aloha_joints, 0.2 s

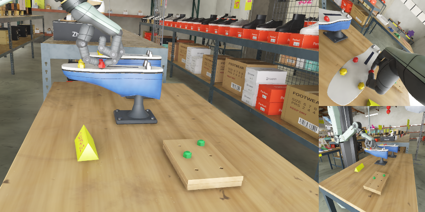R joints -66 -9 127 5 -81 -8, 212 392 163, 0 0 -100, 26 97 0, 4, tips 23 39 129, 24 71 131, 8 54 76, -14 52 68. Torso joints 721. Base. Camera 932 64 297, -77 56 -29, 57 82 6
[-1.153, -0.158, 2.211, 0.096, -1.414, -0.138, 0.04, 0.023, 0.039, 0.129, 0.024, 0.071, 0.131, 0.008, 0.054, 0.076, -0.014, 0.052, 0.068, 0.721, 0.000, 0.000, 0.000]

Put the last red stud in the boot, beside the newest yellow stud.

[-1.139, -0.151, 2.207, 0.126, -1.430, -0.180, 0.06, 0.023, 0.038, 0.129, 0.024, 0.072, 0.131, 0.008, 0.055, 0.076, -0.014, 0.052, 0.068, 0.721, 0.000, 0.000, 0.000]
